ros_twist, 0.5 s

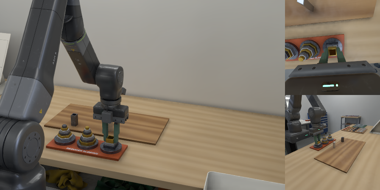R 490 -85 852, 0 0 -100, -1 -100 0, 26. Base. Camera -599 -496 1476, 90 25 -37, 28 -96 3

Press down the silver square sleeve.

twist: {linear: {x: 0.002, y: 0.000, z: 0.017}, angular: {x: 0.00, y: -0.01, z: 0.02}}
gripper: {position: 0.039}
cmd_vel: {linear: {x: 0.000, y: 0.000}, angular: {z: 0.000}}
